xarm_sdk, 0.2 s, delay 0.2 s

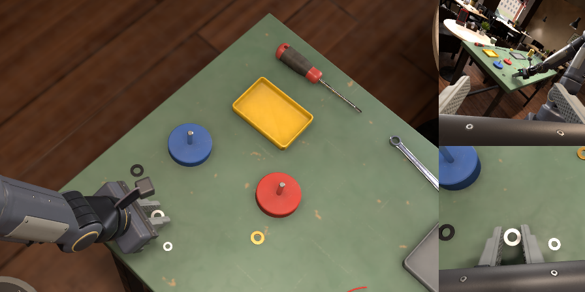R 195 -532 16, 33 -51 -80, -84 -54 0, 23. L 467 101 287, -17 -98 -7, -89 12 44, 110. Camera -174 -581 1086, 42 -5 -91, -1 -100 5
right.set_servo_cartesian([194.7, -532.3, 15.6, -180.0, -37.0, -57.2])
right.set_gripper_position(177)
left.set_servo_cartesian([466.8, 100.7, 286.6, 99.0, -63.7, -18.0])
left.set_gripper_position(850)

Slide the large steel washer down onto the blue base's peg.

right.set_servo_cartesian([198.1, -533.0, 30.9, -179.9, -36.9, -57.3])
right.set_gripper_position(5)
left.set_servo_cartesian([467.2, 99.9, 286.6, 99.1, -63.8, -18.0])
